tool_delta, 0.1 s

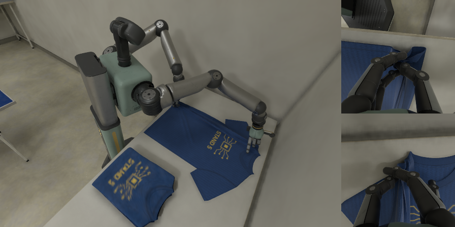R 607 900 596, 25 95 -18, -54 -1 -84, 0, tips 0 -6 144, 23 -21 135, 0 12 147, -23 80 145. L 106 904 927, 2 100 1, 55 -2 83, 0, tips 0 1 142, 23 9 140, 0 -16 147, -23 6 143. Base. Camera 942, 5 74 67, 100 -7 0

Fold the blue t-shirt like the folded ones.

R504508490500500500499t500527481i500501500m500471486r500499500 L501494491500500500500t500476483i500503499m500521492r500509495 B500500500
